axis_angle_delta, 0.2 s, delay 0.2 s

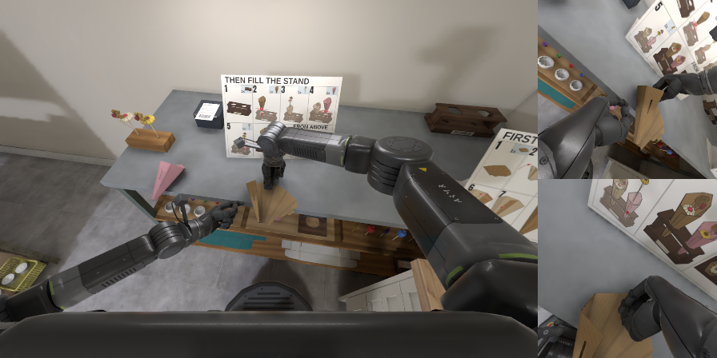R 470 4 11, -54 7 -84, 84 -11 -54, 0, tips 14 38 119, 23 46 123, 4 44 122, -10 43 55, -22 42 50. L 343 84 33, 8 -97 -24, -80 -20 56, 0, tips 33 -78 95, 29 -110 122, 5 -40 64, -9 -37 59, -22 -38 55. Base. Head 0 54. Camera 63 2 620, 59 0 -81, 0 -100 0

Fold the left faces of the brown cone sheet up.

right position: 1.0 -0.2 1.2; rotation: -0.43 0.88 0.18 0.3; thumb: 0.2 1.6 -0.7; index: -0.1 -0.3 -0.2; middle: -0.1 -0.4 -0.3; ring: 0.0 -0.1 0.4; little: 0.1 -0.2 0.4
left position: 3.6 0.2 0.3; rotation: -0.09 0.56 -0.82 0.1; thumb: 0.0 -0.1 0.0; index: 0.0 0.0 0.0; middle: 0.0 -0.1 0.0; ring: 0.0 0.0 0.0; little: 0.0 0.0 0.0
base: 0.0 0.0 0.0
